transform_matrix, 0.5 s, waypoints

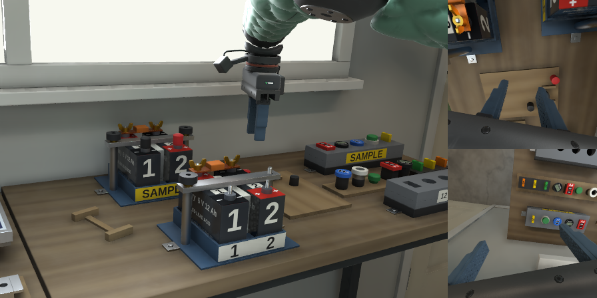R 661 -302 343, 0 0 -100, 0 100 0, 110. L 810 221 145, 0 1 -100, 78 -63 0, 44. Base. Camera 250 1044 400, 59 -76 -29, -78 -63 6
right matrix: -1.000 0.000 -0.002 0.661 0.000 1.000 -0.001 -0.302 0.002 -0.001 -1.000 0.343; gripper: 0.110
left matrix: 0.626 0.780 0.001 0.810 0.780 -0.626 0.006 0.221 0.005 -0.003 -1.000 0.145; gripper: 0.044
base: 0.000 0.000 0.000

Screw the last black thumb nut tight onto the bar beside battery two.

right matrix: -1.000 0.000 -0.002 0.661 0.000 1.000 -0.001 -0.303 0.002 -0.001 -1.000 0.343
left matrix: 0.370 0.929 0.002 0.830 0.929 -0.370 -0.003 0.121 -0.002 0.003 -1.000 0.094
